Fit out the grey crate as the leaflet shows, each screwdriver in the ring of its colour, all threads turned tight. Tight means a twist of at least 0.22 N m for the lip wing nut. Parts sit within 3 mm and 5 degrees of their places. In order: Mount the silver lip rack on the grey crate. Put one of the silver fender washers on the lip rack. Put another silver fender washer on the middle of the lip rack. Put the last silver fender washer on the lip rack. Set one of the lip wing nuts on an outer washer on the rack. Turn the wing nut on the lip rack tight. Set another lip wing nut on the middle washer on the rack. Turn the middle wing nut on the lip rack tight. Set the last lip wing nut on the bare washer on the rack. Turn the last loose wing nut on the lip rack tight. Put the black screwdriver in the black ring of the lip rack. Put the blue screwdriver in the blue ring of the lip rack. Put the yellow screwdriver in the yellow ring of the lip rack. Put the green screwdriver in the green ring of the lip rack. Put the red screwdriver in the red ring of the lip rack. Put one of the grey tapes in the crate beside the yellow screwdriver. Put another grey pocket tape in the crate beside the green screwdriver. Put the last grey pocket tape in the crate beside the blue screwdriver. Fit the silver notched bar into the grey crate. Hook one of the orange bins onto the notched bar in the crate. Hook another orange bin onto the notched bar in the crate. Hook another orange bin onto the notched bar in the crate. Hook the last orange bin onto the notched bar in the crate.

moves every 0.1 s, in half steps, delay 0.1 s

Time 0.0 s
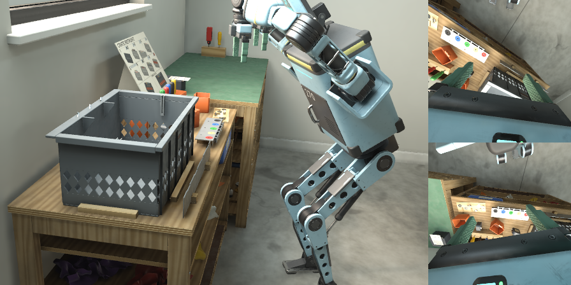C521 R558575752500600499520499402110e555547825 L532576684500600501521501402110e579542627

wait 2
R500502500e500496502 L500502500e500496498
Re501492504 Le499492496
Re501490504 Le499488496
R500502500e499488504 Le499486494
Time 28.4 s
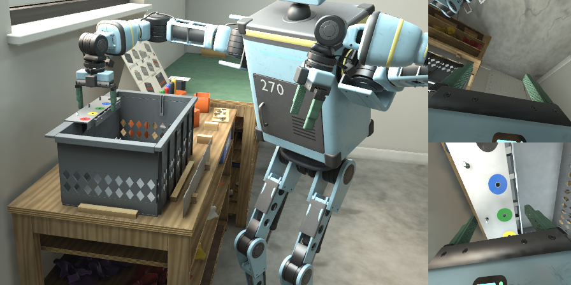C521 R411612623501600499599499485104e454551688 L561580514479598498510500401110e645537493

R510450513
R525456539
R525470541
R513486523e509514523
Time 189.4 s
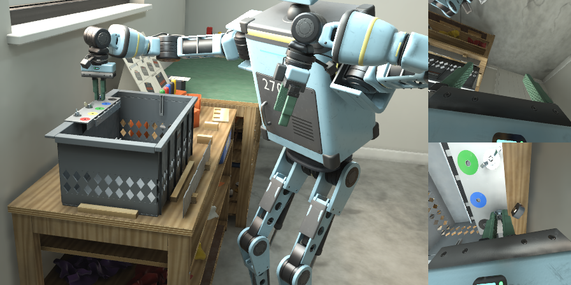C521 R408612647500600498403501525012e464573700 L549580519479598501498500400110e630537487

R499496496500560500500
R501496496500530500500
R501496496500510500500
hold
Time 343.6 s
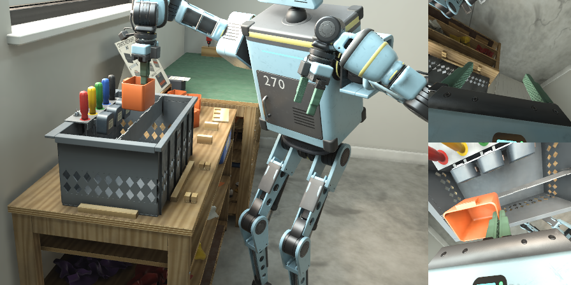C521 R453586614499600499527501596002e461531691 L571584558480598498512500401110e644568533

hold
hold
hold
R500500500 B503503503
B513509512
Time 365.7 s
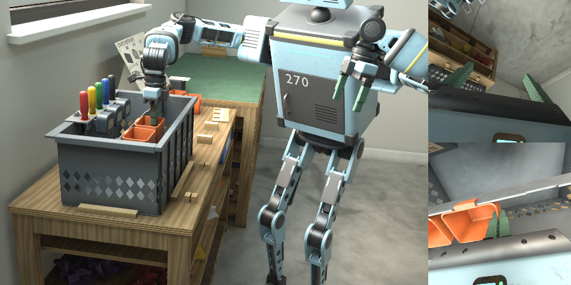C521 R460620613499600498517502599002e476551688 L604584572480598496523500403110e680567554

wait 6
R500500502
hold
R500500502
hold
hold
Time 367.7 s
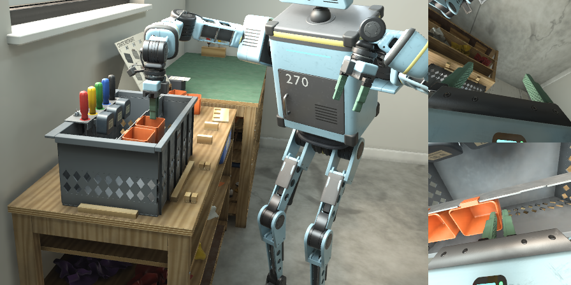C521 R460612617499600498518502598013e476547692 L604584571480598496523500403110e680567554

R494458598500542500500
R503472621500566500500
R510482626500586500500e496504626
R513490619500598500500e503516619
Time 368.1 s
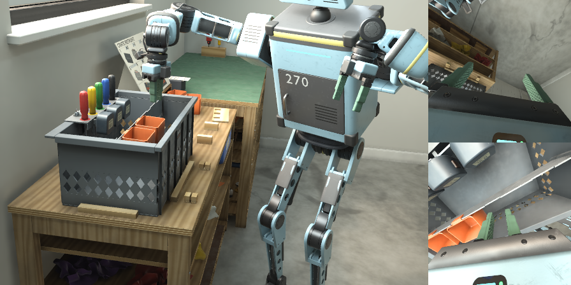C521 R460605637499600498551502586025e474543709 L604584572480598496523500403110e680567554

R513498615502604500500e511524616
R513500613502604500500
R513502615502604500500
R513500615500604502500
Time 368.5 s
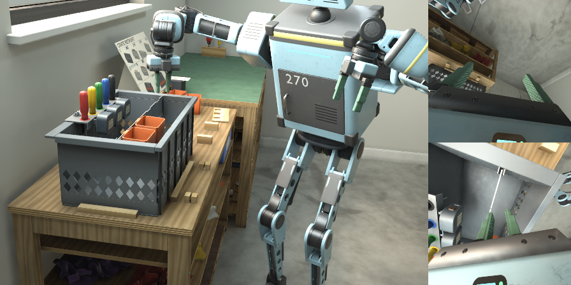C521 R463604665499600499598501518025e478550740 L604584571480598496523500403110e680568554

R513504615500602502500
R513508615502604500500
R513514613502604500500
R510520612500602500500e565580584
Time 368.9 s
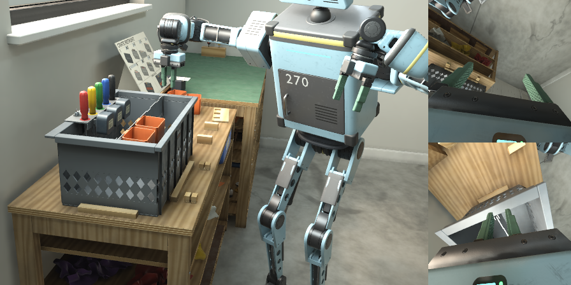C521 R466606689499600500583501445025e488565761 L604584572480598496523500403110e680568554

R511526614500602500500e574574577
R513528613502602500500e582562572
R515532613502604500500e590536571
R512532611500602500500e593508567
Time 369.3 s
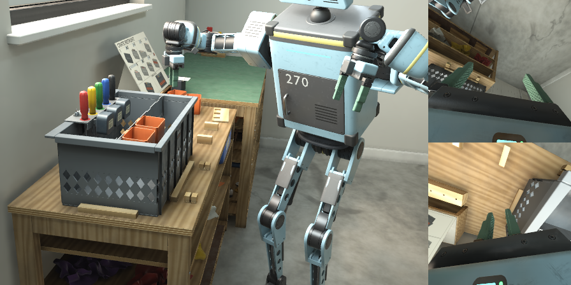C521 R469612713500600500522500402025e506578777 L604584572480598496523500403110e680567554

R513532613502602500500e596506560
R513530613502602502500
R510530612500602502500
R511532614500602502500
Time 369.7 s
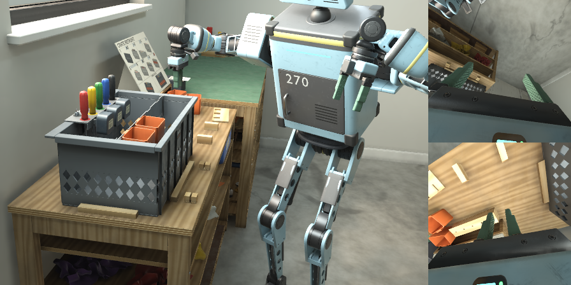C521 R472619738500600500447500415025e527583788 L604584572480598496523500403110e680568554

R512532611502600500500e583524520
R514532611502600500500e577502518
R512532611500602502500e571492515
R512530611502602502500e560500508
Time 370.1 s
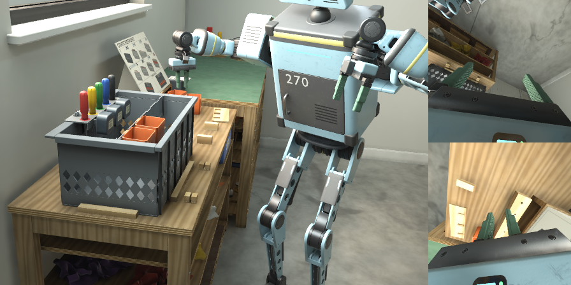C521 R475626762501600499403500475025e544585791 L604584572480598496523500403110e680568554

R511530614502602502500e551512502
R510530612502602502500
R510532612502602502500
R513532613502602500500
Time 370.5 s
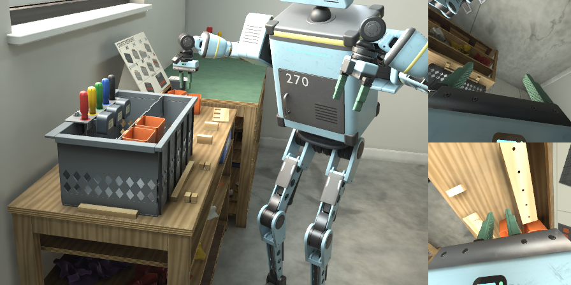C521 R478633787500600500413501549025e553589791 L604584572480598496523500403110e680567554

R512530611502600502500
R510530612502598502500
R511530614502594502500
R509530614502584502500e478504499
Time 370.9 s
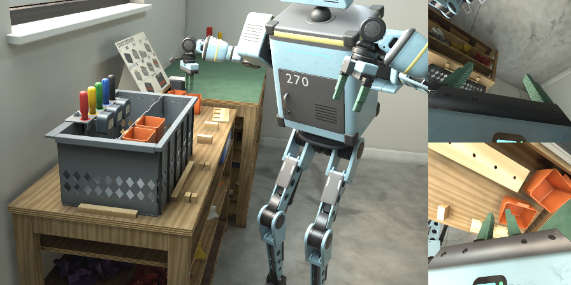C521 R481640811500600499469501595025e554593789 L604584572480598496523500403110e680567554

R508530606502562502500e474494501
R508528592502540500500e466498498
R504526564502520500500e469504496
R498524533
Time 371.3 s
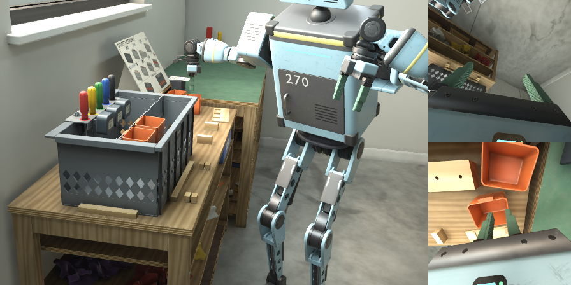C521 R484646831500600499503501600025e548593789 L604584572480598496523500403110e680567554

R498516512
hold
hold
hold
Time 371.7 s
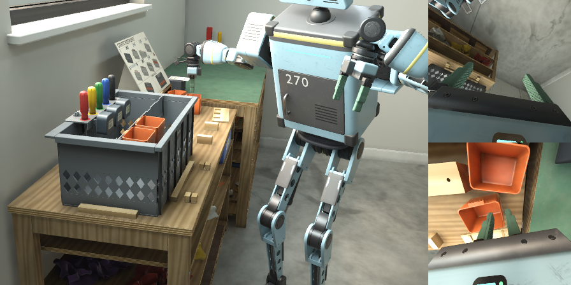C521 R484649832500600500503500600025e546593789 L604584571480598496523500403110e680568554

hold
R508518503
R517534506
R513540504
R504534501
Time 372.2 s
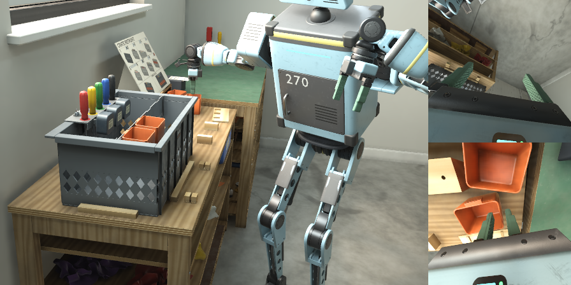C521 R486653833500600500503500600025e548595788 L604584572480598496523500403110e680568554

R500520500
hold
hold
R500500500500502500475
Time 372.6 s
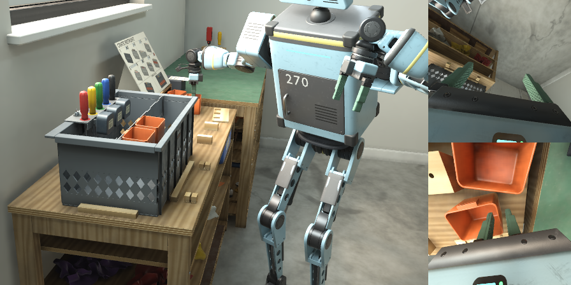C521 R486657833500600500502500600025e547596788 L604584572480598496523500403110e680568554

hold
hold
hold
hold
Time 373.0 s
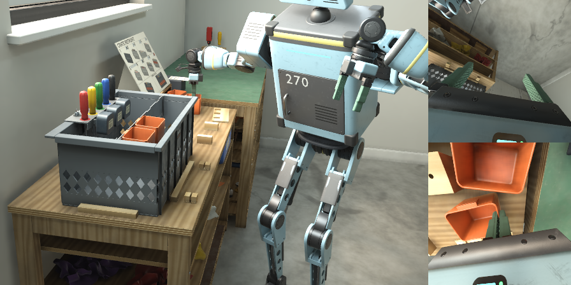C521 R486657833500600500503500600002e547597788 L604584572480598496523500403110e680568554

hold
R499470492
R497438480500496500500
R496414454500486500500
R497406428500474500500
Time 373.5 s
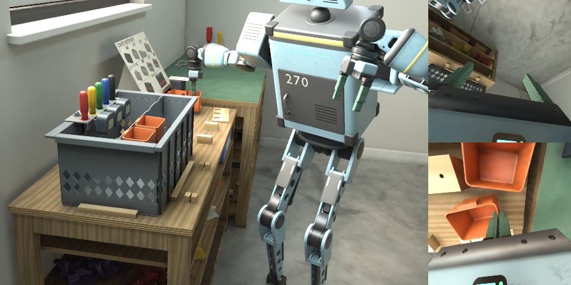C521 R485648830500600500501500600002e551594789 L604584572480598496523500403110e680568554

R494412408500448500500
R495428398498420498500
R493446396498404496500
R493458398498400496500
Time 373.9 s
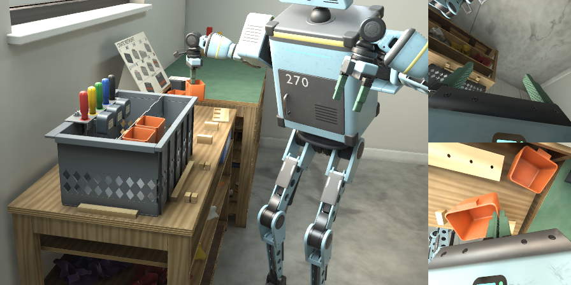C521 R484632813500600501465499594002e556591790 L604584571480598496523500403110e680568554

R493464400498398498500e503476508
R493464400498396498500e495472509
R493464398498396498500
R491464398498396498500
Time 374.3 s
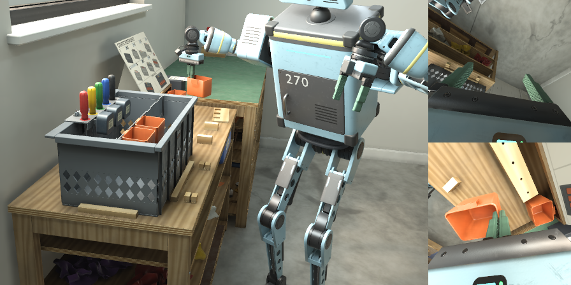C521 R482622789500600502407499536002e556585792 L604584572480598496523500403110e680567554

R491464400498396496500
R491464400498396496500
R491464400498396498500
R493464402500398498500
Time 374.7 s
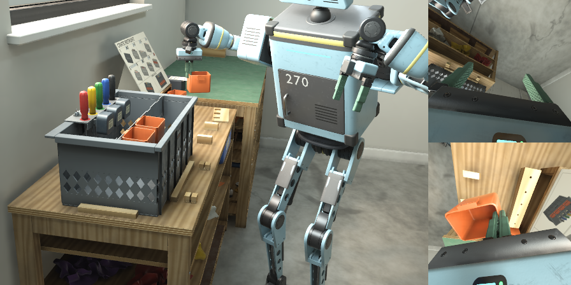C521 R480614767500600501408500460002e548580793 L604584572480598496523500403110e680568554

R493464402500400498500
R491464400500398498500
R491464400500398498500
R491464400500398498500
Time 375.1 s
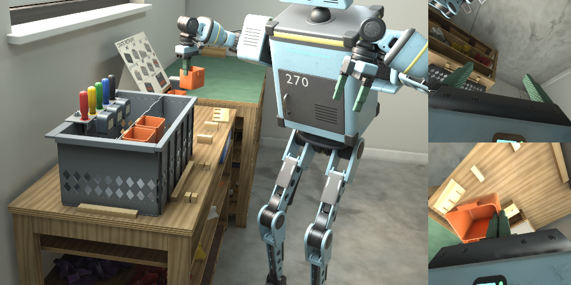C521 R479607746499600502462501407002e532577791 L604584572480598496523500403110e680568554

R491464402500398498500e411476469
R491462402500398498500e411474465
R493464402500400498500e410474455
R493464400500398498500e408472445
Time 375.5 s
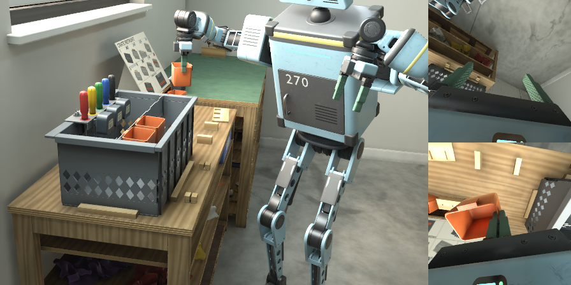C521 R477598725499600501537501407002e513571783 L604584572480598496523500403110e680567554

R491466400500398498500e411470439
R491464400500398500500e417468432
R491464402500398500500e424466427
R493468402500398498500e430466424
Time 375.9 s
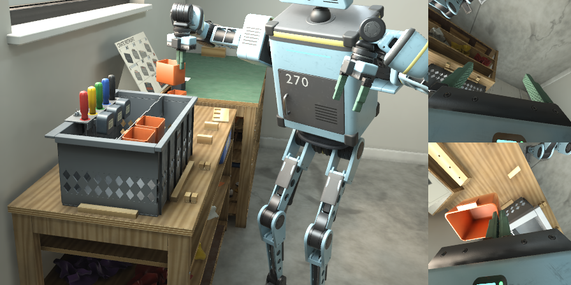C521 R475591703498600500591502459002e494564768 L604584572480598496523500403110e680568554

R493476400500398498500
R491486402500400500500
R491492402500398500500
R493496400500396498500e462460420 Le500502500
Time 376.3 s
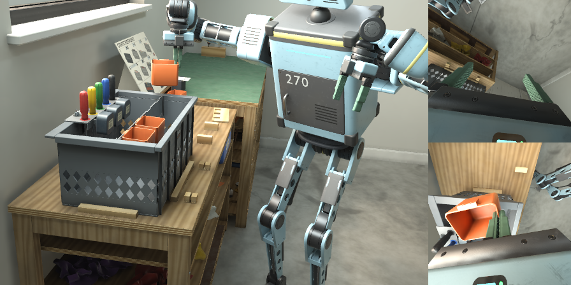C521 R473586682499600500594501533002e482557750 L604584572480598496523500403110e680568554

R493502400500398498500
R491510400498400500500
R491538398498410500500
R489562401500424498500e481480416
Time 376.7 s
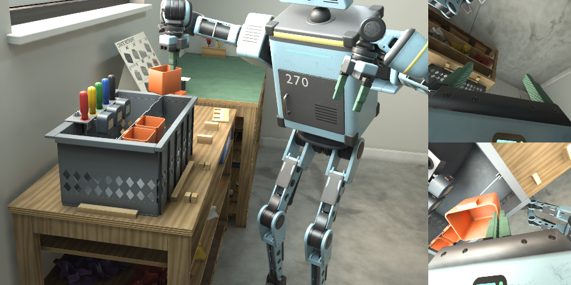C521 R471588660500600499546501589002e476550732 L604584572480598496523500403110e680568554

R484582419500452500500e487490431
R478586442498478500500e492506453
R484576472498492500500e494514470
R489548489e498504488
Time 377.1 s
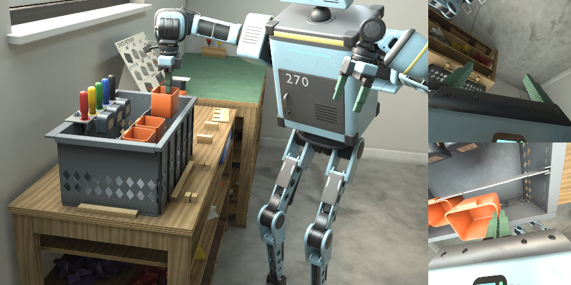C521 R468605644501600500517500599002e473550720 L604585571480598496523500403110e680568554

R496526499
R498510500
hold
hold
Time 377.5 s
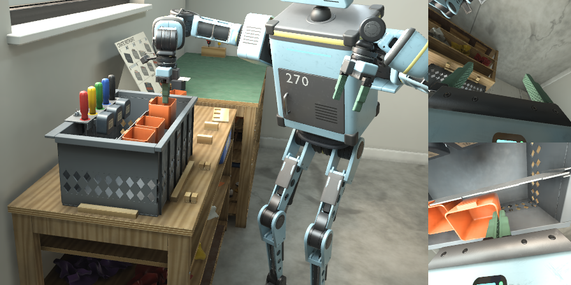C521 R467610643500600499516501599002e473550719 L604584572480598496523500403110e680567554

hold
R496500502
R492502503500502500500
R488504504
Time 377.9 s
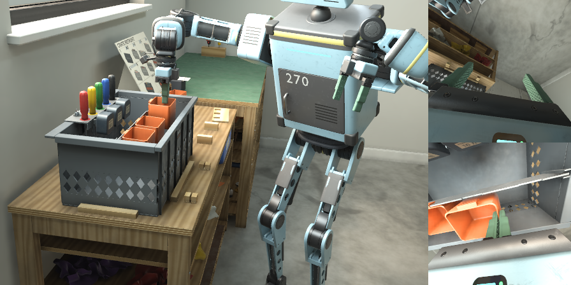C521 R466610643500600499517501599002e473550720 L604584572480598496523500403110e680567554

R488504504500502498500
R492506503
R496508502
R498510500
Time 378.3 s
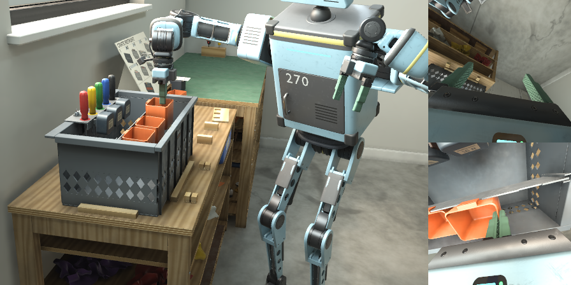C521 R464611644501600499518501598002e473550720 L604584572480598496523500403110e680567554

R498510500
R498510500e500494502
R498512500e502488498
R500510500
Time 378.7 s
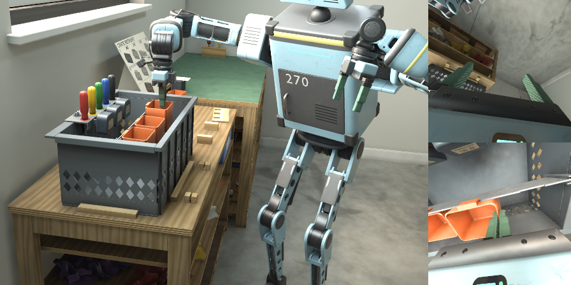C521 R464614644501600499517501598002e473550720 L604585572480598496523500403110e680568554

R500508500
R500516502
R500510498
R500510498
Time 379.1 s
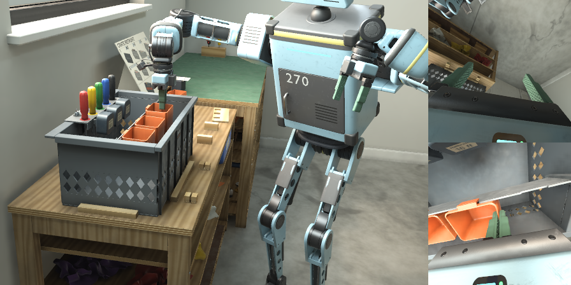C521 R464616644501600499518501598002e473550719 L604584572480598496523500403110e680567554

R500510500
R500512500
R500510500
R500506500
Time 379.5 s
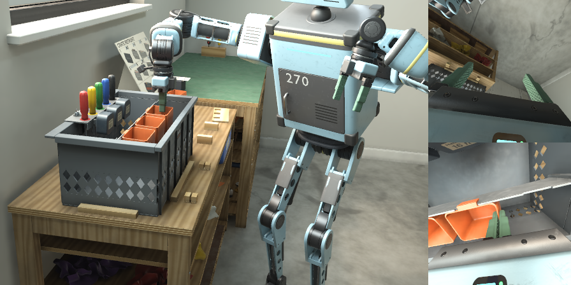C521 R464618644501600499518501598002e473551719 L604584572480598496523500403110e680567554

R500498500
hold
hold
R500500500
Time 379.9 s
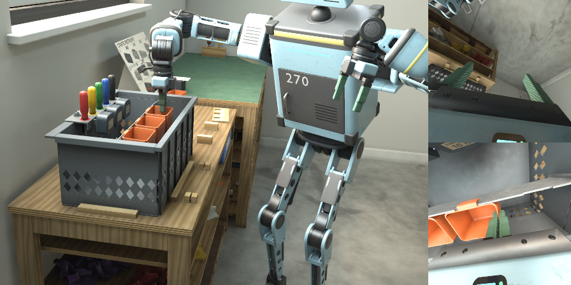C521 R464618644501600499518501598002e473550719 L604584572480598496523500403110e680567554

hold
hold
R498500500500500500511
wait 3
R502492500
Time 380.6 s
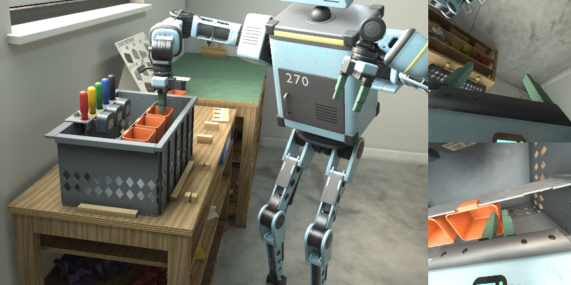C521 R464618644501600499518501598013e473550719 L604584572480598496523500403110e680567554

R500468502
R500450514498502500500
R499448542500510500500
R499458575500522498513
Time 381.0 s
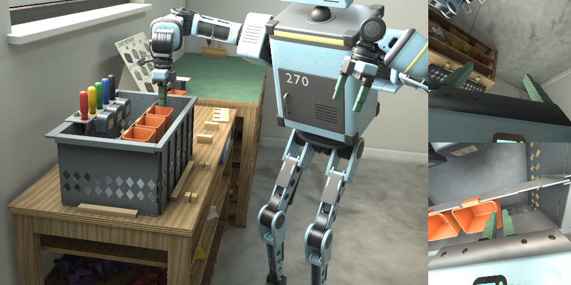C521 R464609648501600498521501598013e474548724 L604584571480598496523500403110e680567554

R500468607499540496500
R502478627497558494500
R501488635497572494500
R501500633497578494500
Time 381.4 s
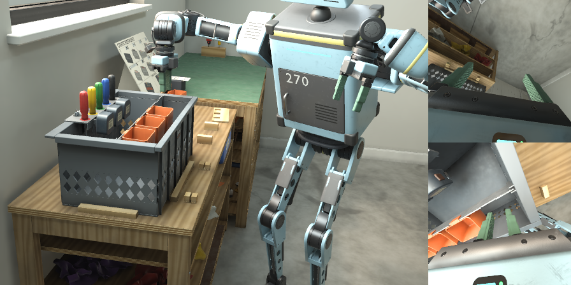C521 R465604673504600495557502582026e482556750 L604584572480598496523500403110e680567554

R501514633497580494500
R501524633495582495500e584580606
R499532631496580497500
R499536633496580499500
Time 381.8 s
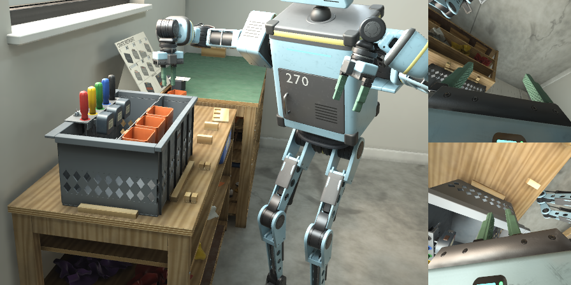C521 R465609702503599489593501536026e499573772 L604584572480598496523500403110e680567554

R499540631494580499500
R496540630494578499500
R496540630494578501500e608548543
R497540631494580503500e605542531
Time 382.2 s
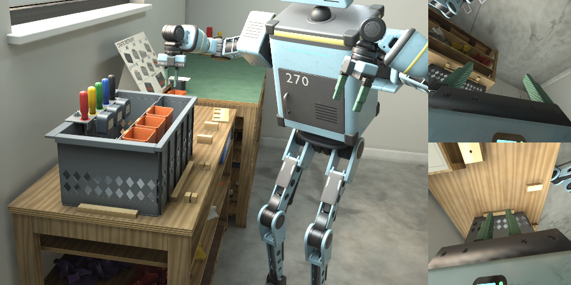C521 R465618730496599484597500477026e523587785 L604584572480598496523500403110e680567554

R497538631494578503500e598536522
R494538630494576503500
R495540632497578504500
R495538632497580506500
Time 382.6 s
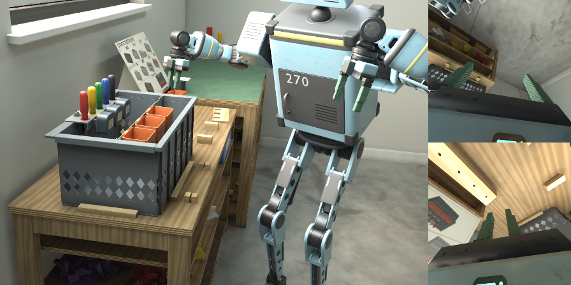C521 R464626759485598485568499427026e543594788 L604584572480598496523500403110e680567554

R495538632497578506500
R495538636499578506500
R493538636501578508500
R493538634501576508500
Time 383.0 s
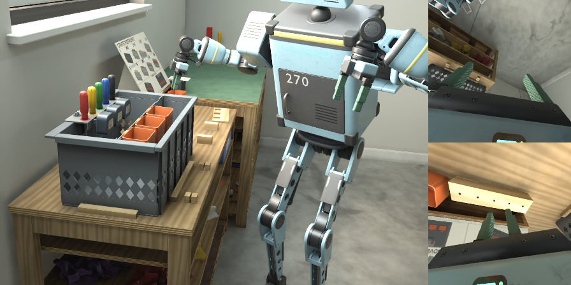C521 R464635788474597495516499401026e552599786 L604584572480598496523500403110e680567554

R495538634501572508500
R496538630503564508500
R495538618503546506500
R492536592502528504500
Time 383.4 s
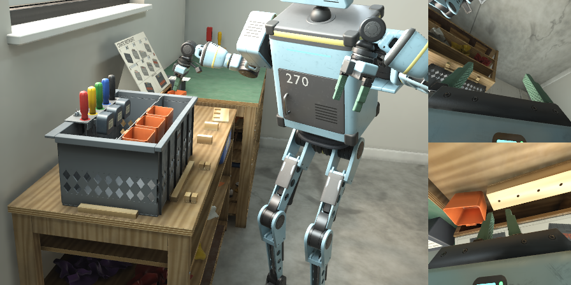C521 R464642812471596507473499404026e552601785 L604584572480598496523500403110e680567554

R491534558502514502500
R489526528
R491514511
hold
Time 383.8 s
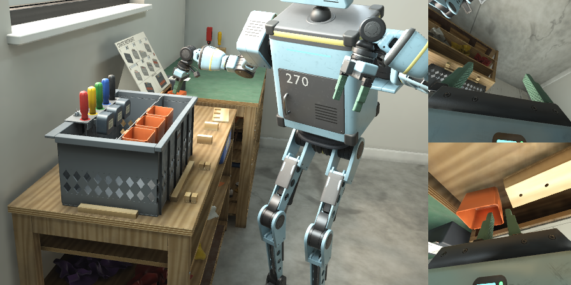C521 R463650824472595511464500407026e547602785 L604584572480598496523500403110e680567554

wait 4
R500500498
hold
R500500498
hold
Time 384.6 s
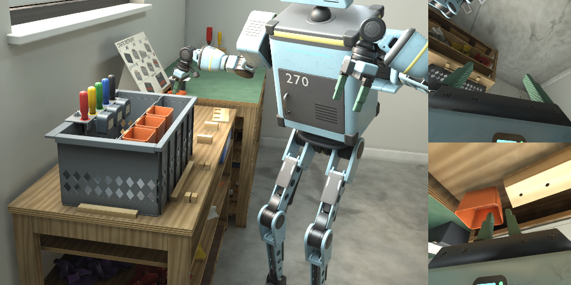C521 R463649824471595511464500407026e547602785 L604584572480598496523500403110e680567554

hold
R492518503500502500500
R486536504500504500500
R484540504
R489532505
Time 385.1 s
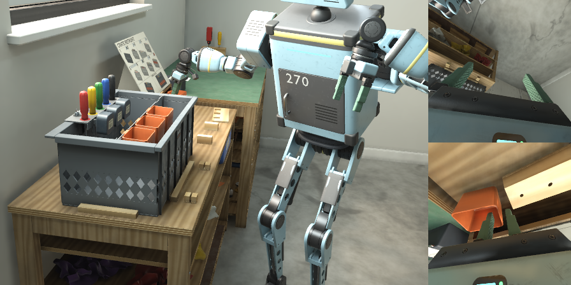C521 R461654824472595511463500407026e544603783 L604584572480598496523500403110e680567554

R494518503
hold
hold
R502500500500500502474
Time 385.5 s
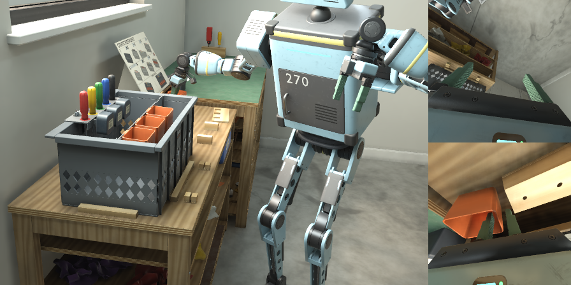C521 R459658825472595511463500407026e543604783 L604584572480598496523500403110e680567554

hold
R500500500500500500500
R498500500
hold
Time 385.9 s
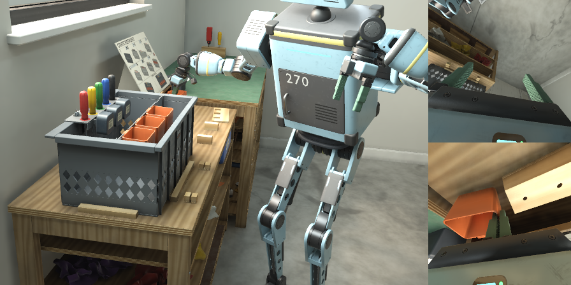C521 R460658825471595511463500407003e543604783 L604584572480598496523500403110e680567554

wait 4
R502502502
hold
hold
hold
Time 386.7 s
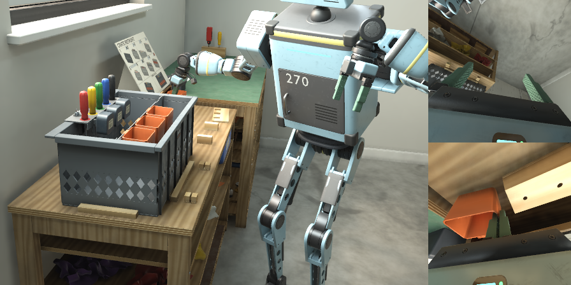C521 R460658825471595511463499407002e544604783 L604584571480598496523500403110e680567554

R508476499
R517448494
R525416479
R531400460
